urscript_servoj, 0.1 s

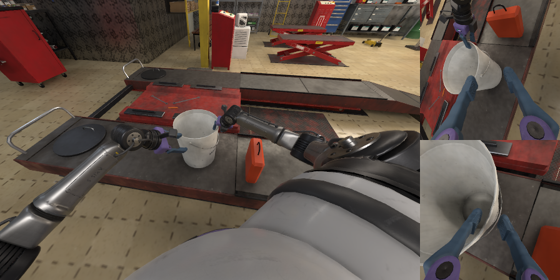R joints 22 47 -26 84 36 -57 60, 586 -452 306, 56 -8 -83, -58 -75 -32, 32. L joints 57 4 -69 80 -113 54 -46, 494 -173 436, 11 -73 -68, -92 18 -34, 52. Torso joints 22. Camera 105 -47 861, 56 -40 -72, -58 -81 0
servoj([0.3893, 0.8149, -0.4625, 1.4691, 0.6345, -0.9934, 1.0505]) # right
rq_move(173) # right
servoj([0.9932, 0.0705, -1.2001, 1.4022, -1.9717, 0.9451, -0.7971]) # left
rq_move(121) # left
set_torso([0.022])

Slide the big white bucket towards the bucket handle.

servoj([0.4133, 0.7828, -0.4752, 1.4017, 0.6266, -0.9623, 1.0231]) # right
